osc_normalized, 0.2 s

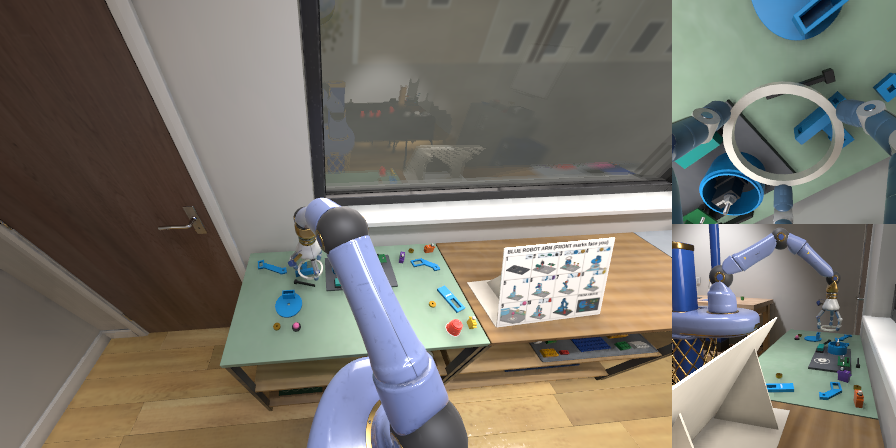R 579 203 908, 0 1 -100, 92 40 0, 94, tips 0 -56 147, 49 26 146, -48 27 146. Base. Camera 24 145 1624, 75 -6 -66, -8 -100 0

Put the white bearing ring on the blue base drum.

[0.114, -0.291, 0.037, -0.009, 0.001, -0.153, -0.12, 0.000, 0.000, 0.000, 0.000, 0.000, 0.000, 0.000, 0.000, 0.000, 0.000, 0.000, 0.000]
